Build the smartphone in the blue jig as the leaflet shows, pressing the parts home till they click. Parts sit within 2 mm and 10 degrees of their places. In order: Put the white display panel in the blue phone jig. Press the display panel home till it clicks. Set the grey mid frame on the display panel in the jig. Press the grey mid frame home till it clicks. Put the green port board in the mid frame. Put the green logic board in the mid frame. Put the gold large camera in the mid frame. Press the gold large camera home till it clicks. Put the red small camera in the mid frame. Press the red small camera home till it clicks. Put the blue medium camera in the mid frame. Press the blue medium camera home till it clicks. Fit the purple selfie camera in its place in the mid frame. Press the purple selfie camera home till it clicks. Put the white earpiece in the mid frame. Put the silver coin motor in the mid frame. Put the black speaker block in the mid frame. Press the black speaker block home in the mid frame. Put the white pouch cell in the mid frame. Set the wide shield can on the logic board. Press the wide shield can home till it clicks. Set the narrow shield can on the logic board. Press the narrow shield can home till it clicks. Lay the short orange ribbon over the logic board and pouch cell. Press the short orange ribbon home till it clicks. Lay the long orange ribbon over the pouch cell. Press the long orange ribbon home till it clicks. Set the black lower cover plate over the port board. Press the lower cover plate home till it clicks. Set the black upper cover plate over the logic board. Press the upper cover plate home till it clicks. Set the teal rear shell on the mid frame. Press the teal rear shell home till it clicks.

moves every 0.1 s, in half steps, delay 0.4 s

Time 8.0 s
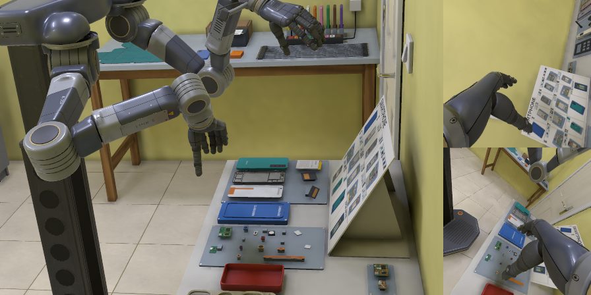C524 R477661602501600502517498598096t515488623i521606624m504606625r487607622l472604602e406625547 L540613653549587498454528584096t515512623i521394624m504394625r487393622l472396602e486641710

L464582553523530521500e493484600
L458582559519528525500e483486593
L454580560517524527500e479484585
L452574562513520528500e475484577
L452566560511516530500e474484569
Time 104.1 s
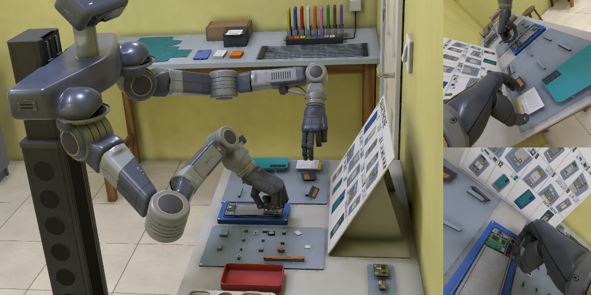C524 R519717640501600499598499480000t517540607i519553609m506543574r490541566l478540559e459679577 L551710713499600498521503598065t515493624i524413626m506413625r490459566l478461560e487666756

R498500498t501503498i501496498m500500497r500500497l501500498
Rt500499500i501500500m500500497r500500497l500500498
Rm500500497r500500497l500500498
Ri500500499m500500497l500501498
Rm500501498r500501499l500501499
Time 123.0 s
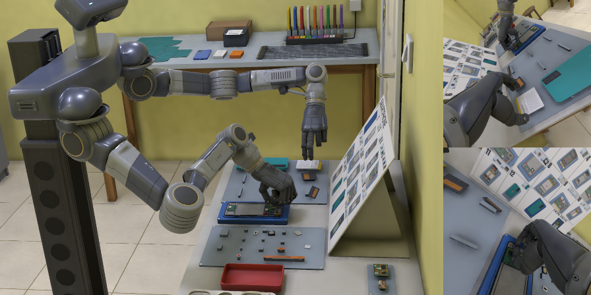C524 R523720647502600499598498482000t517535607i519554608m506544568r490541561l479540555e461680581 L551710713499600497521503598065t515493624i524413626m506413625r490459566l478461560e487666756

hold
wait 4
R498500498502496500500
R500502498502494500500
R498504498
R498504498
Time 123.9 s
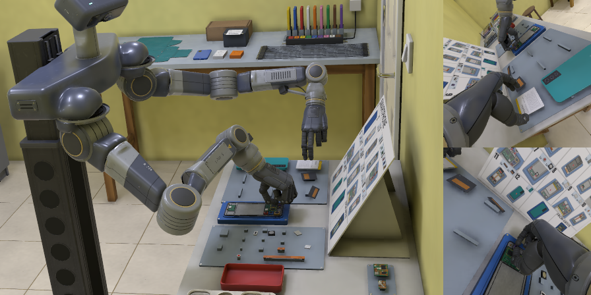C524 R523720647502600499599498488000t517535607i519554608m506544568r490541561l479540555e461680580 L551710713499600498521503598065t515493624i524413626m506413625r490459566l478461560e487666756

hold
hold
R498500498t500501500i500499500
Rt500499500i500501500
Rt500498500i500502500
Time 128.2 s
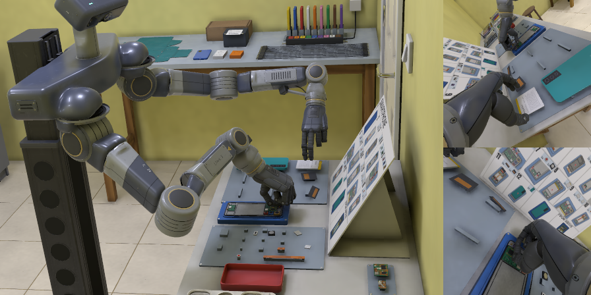C524 R522720646502600500599498490000t517541606i520550607m506544569r490541561l479540555e459681578 L551710713499600497521503598065t515493624i524413626m506413625r490459566l478461560e487666756

R443500410500514500500m500500502l500500501e424510443
R449508422500514500500m500500502r500499501e426512453
R458512439498514500500m500500502
R473514463
R489514482500504500500r500500501
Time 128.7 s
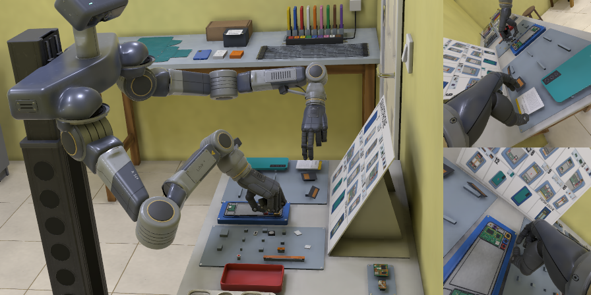C524 R510717627502600500597498477001t517535606i518558608m507544572r490541565l478539559e445682565 L551710713499600497521503598065t515493624i524413626m506413625r490459566l478461560e487666756

R496512494
R498508498
R498504498
R498502500
hold
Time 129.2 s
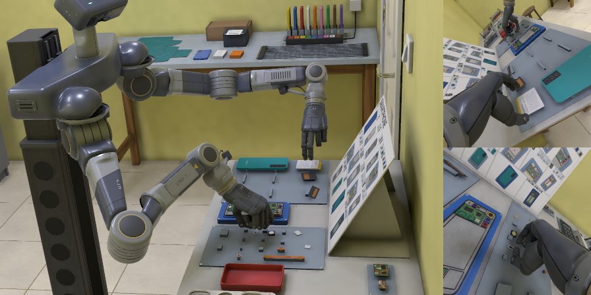C524 R504721617503600500596498471002t517535606i518559608m507544574r490540566l478539560e434685560 L551710713499600498521503598065t515493624i524413626m506413625r490459566l478461560e487666756

hold
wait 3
R498508500498500500500
R498514500
R498514502
R498510500
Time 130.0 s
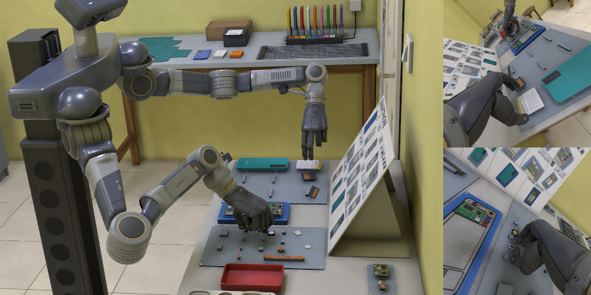C524 R504721617503600500596498471002t517535606i518559608m507544574r490540566l478539560e434685561 L551710713499600498521503598065t515493624i524413626m506413625r490459566l478461560e487666756

R498506500
hold
hold
Rt500504500i500496500
Rt500505500i500495500
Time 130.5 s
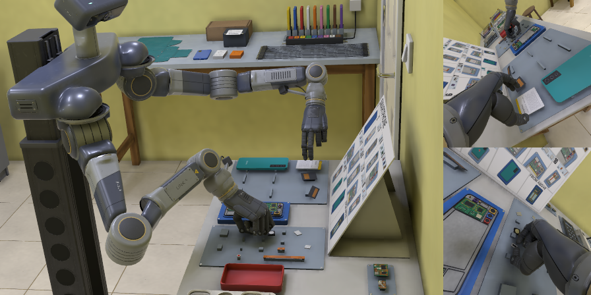C524 R504724617502600499596497471002t517535606i518559608m507544574r490540566l478539560e433687561 L551710713499600498521503598065t515493624i524413626m506413625r490459566l478461560e487666756

Ri501495500
Rt500498499i500499499
Rt501500498i501497497m500500499r500500498l501500499
Rm500500497r500500497l501500497
Rt500502499i500497499r500500497
Ri500498500m500500497r500500497l500500498
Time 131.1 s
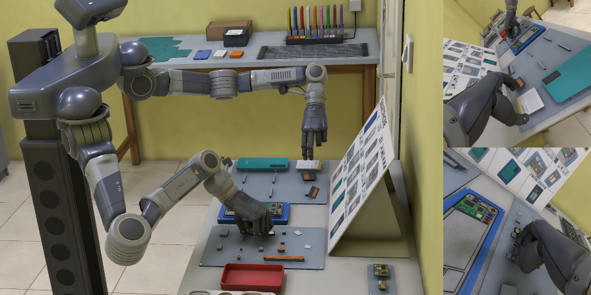C524 R504724617503600499596497471000t517537607i519556609m507544574r490540566l478539560e433687561 L551710713499600498521503598065t515493624i524413626m506413625r490459566l478461560e487666756

Rm500500497l500501498
Rr500501498
hold
R498498500
R498492500
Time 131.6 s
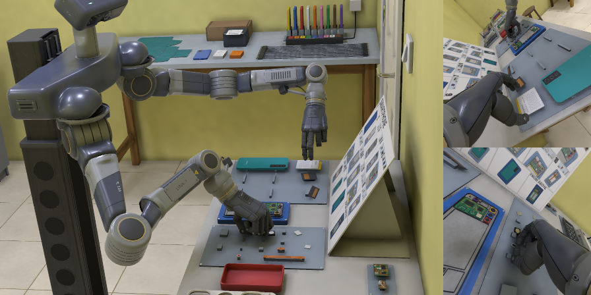C524 R504725617502600499596497471000t517536606i519555608m507544570r490540562l479539557e433687561 L551710713499600498521503598065t515493624i524413626m506413625r490459566l478461560e487666756

R500486500
R500478502
R502470504e520484499
R510470514500498502500
R519474527
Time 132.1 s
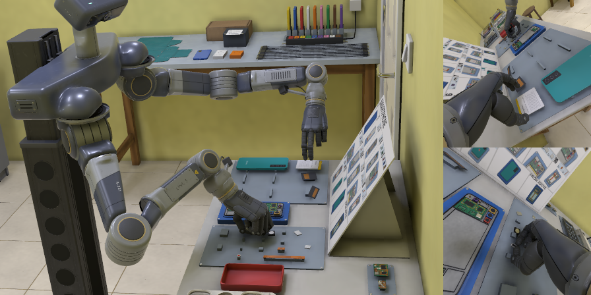C524 R504724617502600499596498471000t517536606i519555608m507544568r490541561l479540555e434686561 L551710713499600498521503598065t515493624i524413626m506413625r490459566l478461560e487666756

R533484543500496500500
R542492557500494498500
R546502564502494498500e562490546
R546508564502496498500
R540508553500496498500
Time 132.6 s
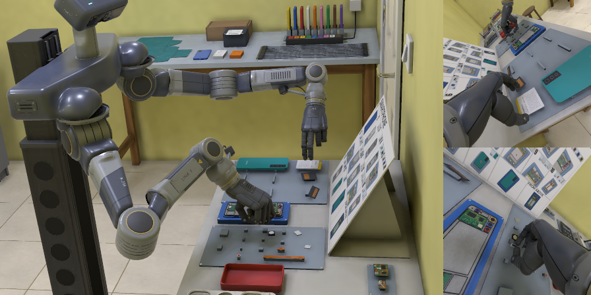C524 R508717622502600499596498472000t517536606i519555608m507544568r490541561l479540555e443683564 L551710712499600498521503598065t515493624i524413626m506413625r490459566l478461560e487666756

R531508541500494498500
R517508525
R508506512
R502504504
hold
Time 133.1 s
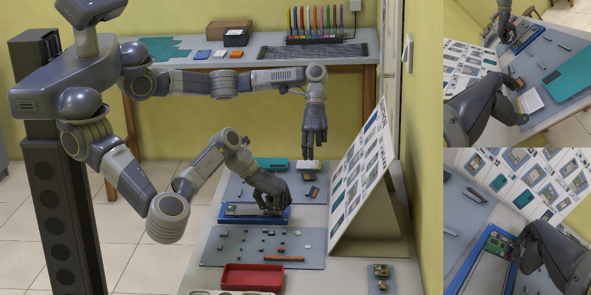C524 R520718638502600500597498477000t517536606i519555608m507544568r490541561l479540555e457682576 L551710713499600498521503598065t515493624i524413626m506413625r490459566l478461560e487666756

hold
hold
hold
hold
hold
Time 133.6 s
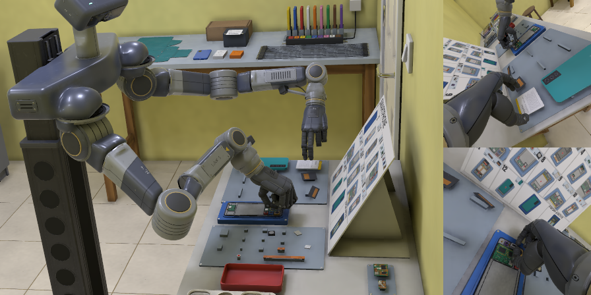C524 R522720641503600500597497478000t517536606i519555608m507544568r490541561l479540555e458682577 L551710713499600498521503598065t515493624i524413626m506413625r490459566l478461560e487666756

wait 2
R496500498502504498500
R494502498504506496500
R496504498
hold
R498502500
R498502500
Rt500501500i500499500
Rt500499500i500501500
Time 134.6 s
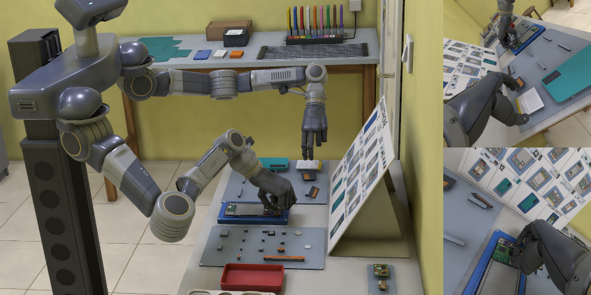C524 R522720640504600502597496475000t517536606i519555608m507544568r490541561l479540555e457683577 L551710713499600498521503598065t515493624i524413626m506413625r490459566l478461560e487666756

Rt500497500i500502500
Ri500503500
Rt500499500i499504500m500500502r500500502l500500502
Rm500500504l500499503
R498492500m500499504
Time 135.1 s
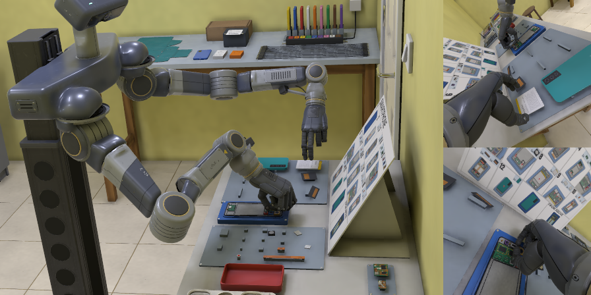C524 R522721640504600502597496475000t517536606i519555608m507544568r490541561l479540555e457684577 L551710713499600498521503598065t515493624i524413626m506413625r490459566l478461560e487666756

R498484500m500500503r500500502l500499502
Rm499500502e506488498
Rr500500502l500500501
R498498498
Rm500500501r500499501
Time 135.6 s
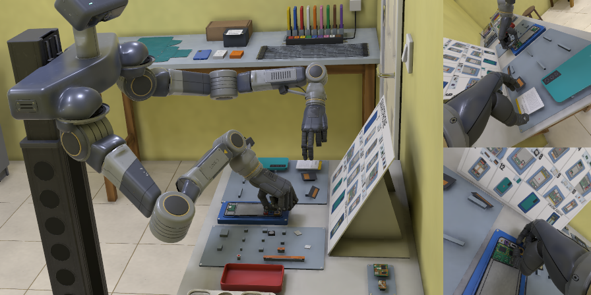C524 R522720640504600502597496475002t517534606i518560608m507543572r490541563l479539558e457683577 L551710713499600498521503598065t515493624i524413626m506413625r490459566l478461560e487666756

hold
hold
R490496488500496500500t501498500i500502499
R483494473500488500500t500498500
R472492451500480500500i500501500
R458490431498474500500e428494431
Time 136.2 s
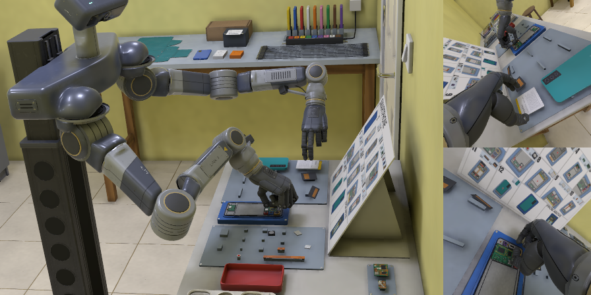C524 R522719640504600502597496475002t517534606i518560608m506543574r490540566l478539559e457682577 L551710713499600498521503598065t515493624i524413626m506413625r490459566l478461560e487666756

R451492416498472500500e409490425
R447496410500472502500e392490428
R445498410500472502500e384486438
R447498408498474502500e382478448
R447502408498474502500e381472460
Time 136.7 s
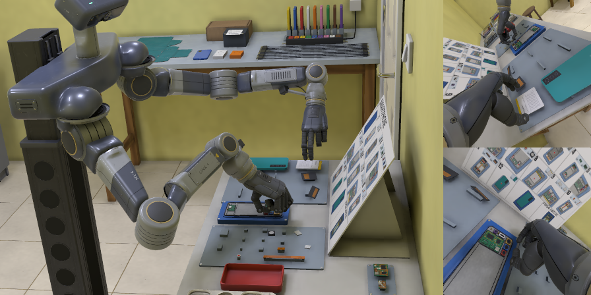C524 R515717628504600501600496492005t517532606i518561608m506543574r490540566l478539559e441681562 L551710713499600497521503598065t515493624i524413626m506413625r490459566l478461560e487666756

R447506410500472502500e387468472
R453508418498472500500e403468483
R462508433498474500500
R475506459498482500500
R487506480500490500500
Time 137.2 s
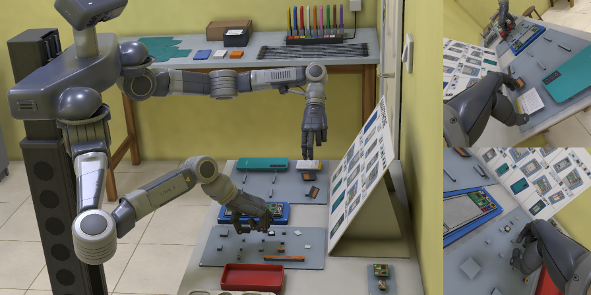C524 R500717603503600501598497518005t517532606i518561608m506543574r490540566l478539559e408675549 L551710712499600497521503598065t515493624i524413626m506413625r490459566l478461560e487666756

R494504494
R498502498500498502500
R498500500
hold
hold
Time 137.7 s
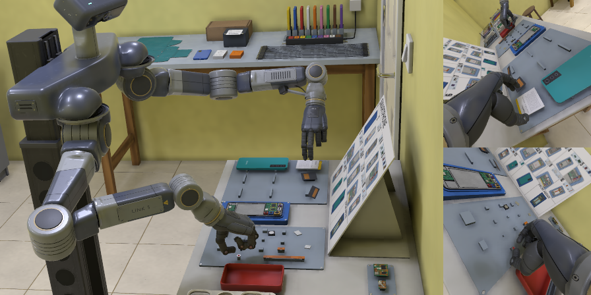C524 R493719590503600501594497534005t517532606i518561608m506543574r490540566l478539559e396671548 L551710712499600498521503598065t515493624i524413626m506413625r490459566l478461560e487666756

hold
hold
R498498502
hold
R500498502
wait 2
R498508500
R500516502
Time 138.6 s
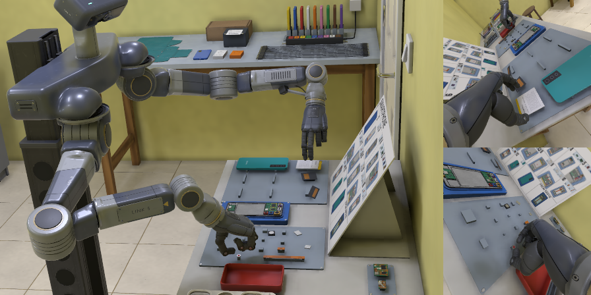C524 R493719590502600501594498534005t517532606i518561608m506543574r490540566l478539559e397671548 L551710712499600498521503598065t515493624i524413626m506413625r490459566l478461560e487666756

R500514502
R500510502498500498500
hold
R498500502500500500500
hold
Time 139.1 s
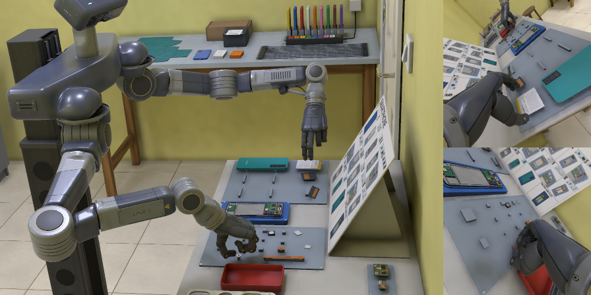C524 R494722591502600501594498534005t517532606i518561608m506543574r490540566l478539559e397673548 L551710712499600498521503598065t515493624i524413626m506413625r490459566l478461560e487666756

Rt500504500i500495500
hold
Ri500495500
Rt501502500i501495499
Rt500502500i501495499
Rt500499500i500498499m500500499
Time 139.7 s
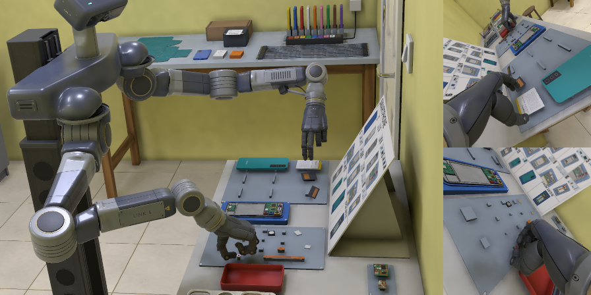C524 R494723591502600501594498534002t517534606i518559608m506543574r490540566l478539559e397673549 L551710712499600498521503598065t515493624i524413626m506413625r490459566l478461560e487666756

R498500500t500500498m500500497r500501498l501500498
Rt500502498i500497498r500500497
Rm500500497l501500497
Ri500498499m500500497r500500497
Rl500501498
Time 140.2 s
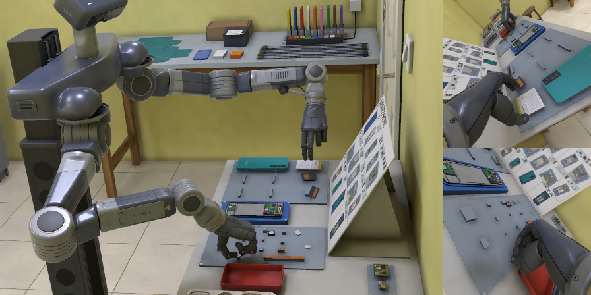C524 R494723591502600501594498534000t517535607i519555608m506543574r490540566l478539559e397673549 L551710712499600498521503598065t515493624i524413626m506413625r490459566l478461560e487666756

Rr499501498
hold
R498496500
R498490500
R498484504500498500500
R500478510500496500500
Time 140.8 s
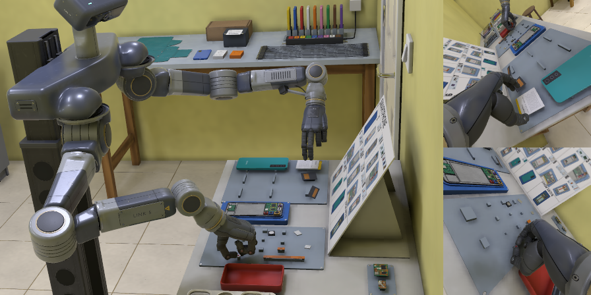C524 R494723591502600501594498534000t517535606i519555608m506543569r490541561l479540555e397673549 L551710712499600498521503598065t515493624i524413626m506413625r490459566l478461560e487666756

R499476526500492500500
R496478548500486500500e528488493
R496484568500482500500e540492495
R497492584500482500500e552502500
R497498592500480500500e562508504
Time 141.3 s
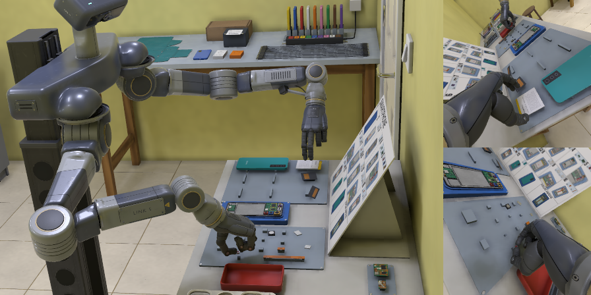C524 R494719592502600501593498536000t517535606i519555608m506543569r490541561l479540555e399671548 L551710712499600498521503598065t515493624i524413626m506413625r490459566l478461560e487666756

R495500594500480500500e564510506
R495500594500480498500e568510510
R495500592500482498500e573510517
R495498592500482500500e577510521
R497498592502480500500e579510529
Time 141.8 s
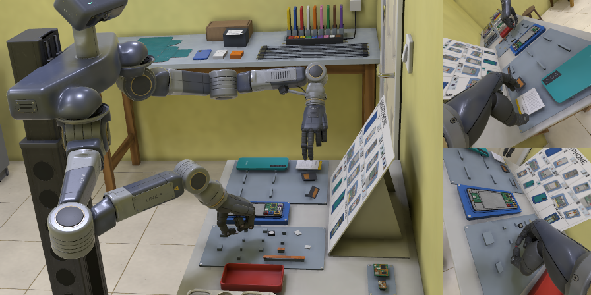C524 R493716613502600501585498552000t517535606i519555608m506543569r490541561l479540555e413671548 L551710712499600498521502598065t515493624i524413626m506413625r490459566l478461560e487666756

R497502592502480500500e577510533
R495506590500482500500
R495510578500482498500
R496512560502482498500
R497510538502488500500
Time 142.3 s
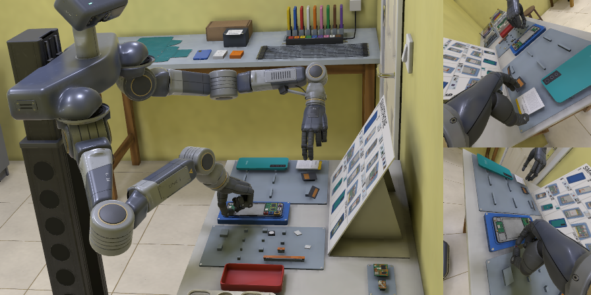C524 R492717638502600501574498567000t517535606i519555608m506543569r490541561l479540555e434674554 L551710712499600498521503598065t515493624i524413626m506413625r490459566l478461560e487666756

R497506518500494500500
R498504504
hold
hold
R498500500
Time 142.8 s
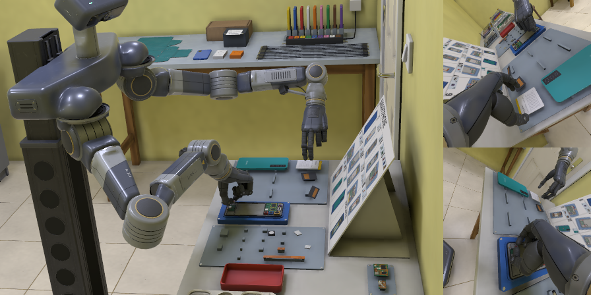C524 R492719655501600502564498577000t517535606i519555608m506543569r490541561l479540555e445676562 L551710713499600498521503598065t515493624i524413626m506413625r490459566l478461560e487666756

R498500500
hold
hold
hold
hold
hold
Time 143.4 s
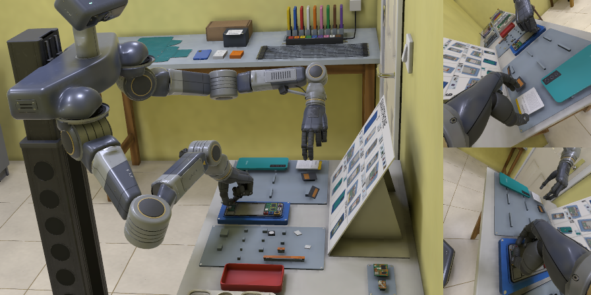C524 R492720655502600502564498577000t517535606i519555608m506543569r490541561l479540555e445677562 L551710713499600498521503598065t515493624i524413626m506413625r490459566l478461560e487666756

R498502500502500500500
R498504498
R498504498
R498504500502500498500i500499500
Rt500501500
Rt500499500i500501500
Rt500497500i500502500
Ri500503500
hold
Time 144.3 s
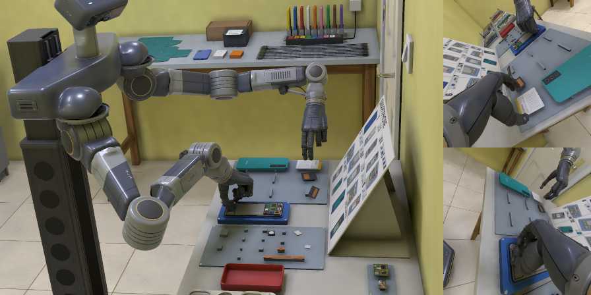C524 R492721655502600503563496577000t517535606i519555608m506543569r490541561l479540555e443678562 L551710713499600498521503598065t515493624i524413626m506413625r490459566l478461560e487666756

R498498500t500498501
R498490498t500498501
R498484498
R498488500t500501500i499502500m500500502r500500502l500500501
Rt500502500m500500503l500499502
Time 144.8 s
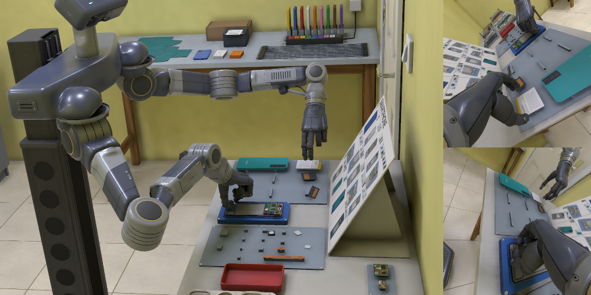C524 R492721655502600503563496577003t517533605i519558608m506543569r490541561l479540555e444678562 L551710713499600498521503598065t515493624i524413626m506413625r490459566l478461560e487666756

Rr500499503l500499503
Ri500501500m500500502r500500502
Rm500500502r500500502
Rm500500502r500500502l501500502
R498498498500498500500t500496500i499504499
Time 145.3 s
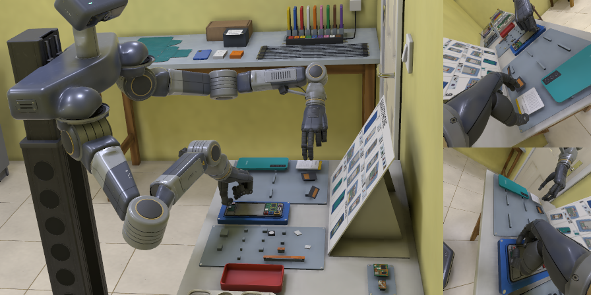C524 R492719655502600503563496577003t517533606i518560608m506543571r490540563l478539557e444677561 L551710713499600498521503598065t515493624i524413626m506413625r490459566l478461560e487666756

R504496488500492500500t500495500i499505499
R513494474500484500500
R528492453498474500500i500502500
R540490433498466500500
R549490422500464502500
R553494416500464500500
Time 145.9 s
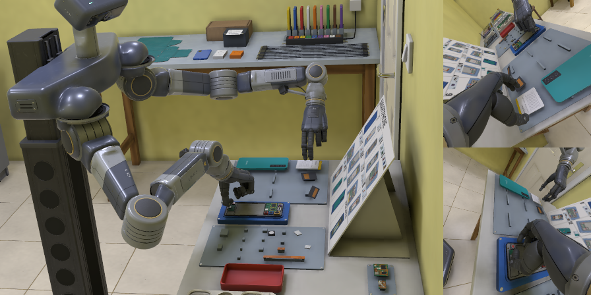C524 R493718653502600503558496581010t517529606i518565607m506543574r490540566l479539560e443675560 L551710713499600498521503598065t515493624i524413626m506413625r490459566l478461560e487666756

R553498414500462500500
R551500416500462500500
R545506427500464498500e529492515
R534512443498466498500
R519514465498476500500
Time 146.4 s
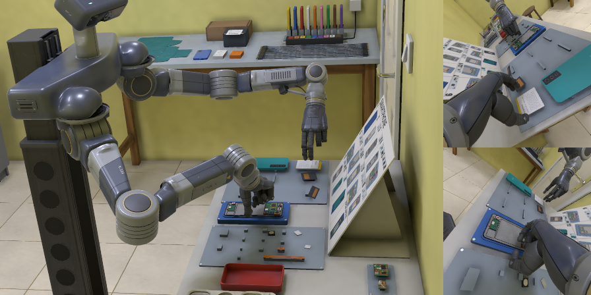C524 R507717631500600503529497596011t517528606i518565607m506543574r490540566l479539560e441671557 L551710712499600498521503598065t515493624i524413626m506413625r490459566l478461560e487666756

R509514484498488500500
R502512496
R498510498
hold
R498502500
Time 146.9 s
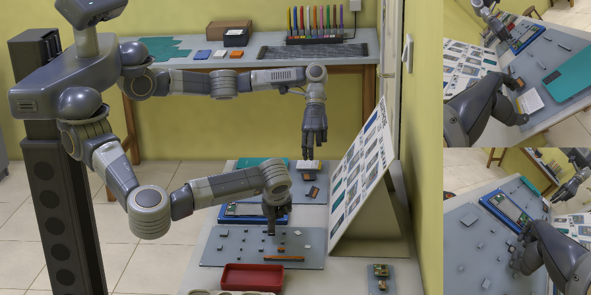C524 R515720618500600502504498600011t517528606i518565607m506543574r490540566l479539560e447670560 L551710712499600498521503598065t515493624i524413626m506413625r490459566l478461560e487666756

hold
hold
hold
R498506500
R498512500
R498514502
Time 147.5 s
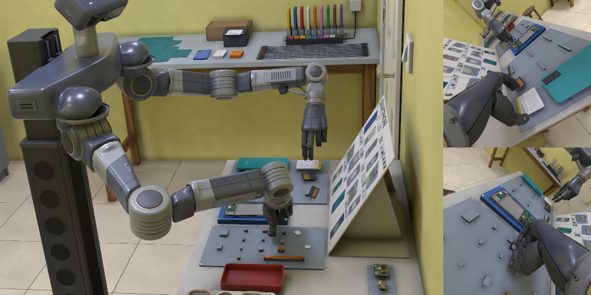C524 R515721618500600502504498600011t517528606i518565607m506543574r490540566l479539560e447671561 L551710712499600498521503598065t515493624i524413626m506413625r490459566l478461560e487666756

R498510502
hold
hold
Rt500504500i500496500
Rt500505500
Ri500495500
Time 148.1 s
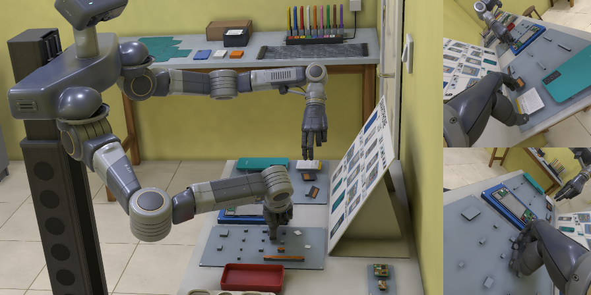C524 R515724618500600502504498600011t517528606i518565607m506543574r490540566l479539560e447672561 L551710712499600498521503598065t515493624i524413626m506413625r490459566l478461560e487666756

Ri500495500
Rt500498500i500499500
Rt500500499i500499499m500500499r500500499l500500499
Rm500500497r500500497l500500497
Rt500502499i500497499
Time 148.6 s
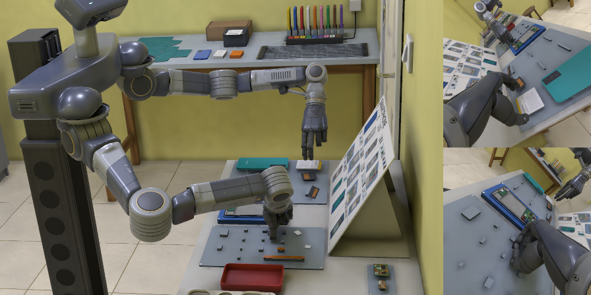C524 R515724618500600502504498600005t517532607i518561608m506543574r490540566l479539560e447672561 L551710713499600498521503598065t515493624i524413626m506413625r490459566l478461560e487666756

Rm500500497r500500497l500500497
Rr500501498l500501498
Rm500501498
R498498500r500501499
R498494500
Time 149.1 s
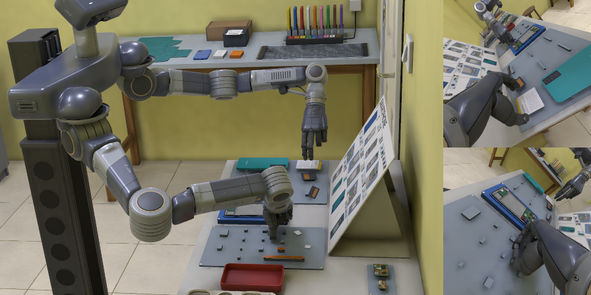C524 R515724618500600502504498600005t517532606i518561608m506543571r490540563l479539557e447672561 L551710713499600498521503598065t515493624i524413626m506413625r490459566l478461560e487666756

R498486500
R498476500
R494470504
R484470513500502500500e496484490
R473474525500506500500
R457482539500506500500
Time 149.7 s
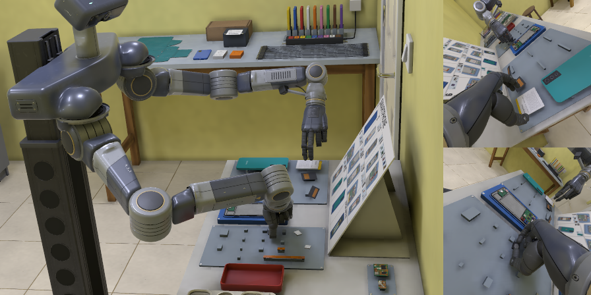C524 R515722618500600502504498600005t517532606i518561608m506544569r490541561l478540555e447671561 L551710712499600498521503598065t515493624i524413626m506413625r490459566l478461560e487666756

R446492548500506500500
R440498554500508500500e478506489
R438500556502508500500e480504491
R440504556502508500500
R442508554500508500500
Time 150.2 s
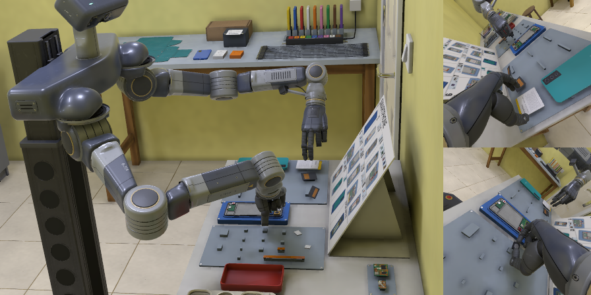C524 R508716625500600502508498600005t517532606i518561608m506544569r490541561l478540555e443670558 L551710713499600498521503598065t515493624i524413626m506413625r490459566l478461560e487666756

R452510544500506500500
R467510531500506500500
R481510517
R492508506
R496504500
